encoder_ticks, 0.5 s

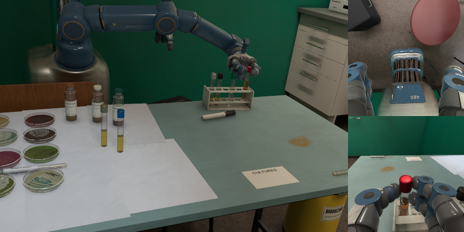R joints 12 73 2 40 82 -95 26, 598 -486 131, -21 -95 -21, -98 22 1, 11, tips 0 -18 115, 16 16 117, -15 15 116. L joints -34 39 -11 100 -14 51 125, 448 -6 125, 0 0 -100, 0 -100 0, 115, tips 0 72 116, 15 -71 117, -15 -71 117. Torso joints 70. Camera -113 -1577 513, 34 84 -41, 94 -34 8
2181,2882,2070,2502,2978,968,2349,11,0,-18,115,16,16,117,-15,15,116,1657,2491,1921,3189,1885,2627,3471,115,0,72,116,15,-71,117,-15,-71,117,70

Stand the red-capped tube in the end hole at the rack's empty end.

2185,2900,2070,2490,2977,972,2356,0,0,-2,104,15,3,109,-15,2,108,1657,2491,1921,3189,1885,2627,3471,115,0,72,116,15,-71,117,-15,-71,117,70
